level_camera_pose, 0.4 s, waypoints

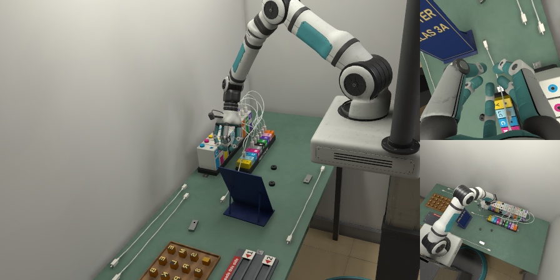R -16 797 1393, -19 87 -46, 18 49 85, 28, tips 0 -22 147, 21 -7 147, 13 17 147, -13 17 147, -20 -7 147. Base. Camera 1775, -5 48 88, 99 10 0
R496699598481587454518549585028t500500500i500500500m500500500r500500500l500500500 B500500500

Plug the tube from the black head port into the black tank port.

R493719592475577441530564571027t500501501m500500501
